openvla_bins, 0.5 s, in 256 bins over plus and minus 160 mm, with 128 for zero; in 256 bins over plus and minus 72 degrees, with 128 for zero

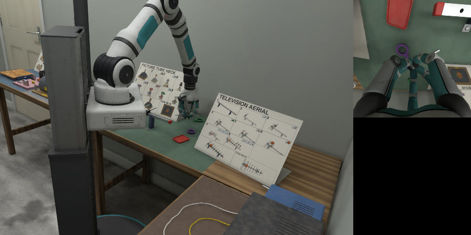R 59 -17 1488, -7 91 40, -8 -41 91, 14, tips 0 -11 146, 17 -6 145, 7 16 144, -7 16 144, -18 -6 145. Base. Camera 676, 7 -91 -40

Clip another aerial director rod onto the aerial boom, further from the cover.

37 106 110 132 68 101 29 128 128 128 128 129 127 130 127 128 126 127 128 127 129 128 128 128 128
